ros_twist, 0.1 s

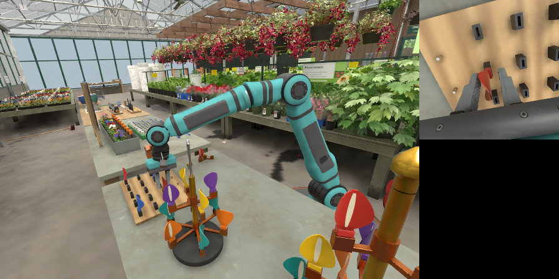R 645 -560 62, 6 -2 -100, 93 -36 6, 29. Base. Camera 1072 18 509, -75 -56 -35, -58 81 -5

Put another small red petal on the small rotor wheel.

twist: {linear: {x: -0.001, y: 0.003, z: -0.027}, angular: {x: 0.00, y: 0.00, z: 0.00}}
gripper: {position: 0.029}
cmd_vel: {linear: {x: 0.000, y: 0.000}, angular: {z: 0.00}}
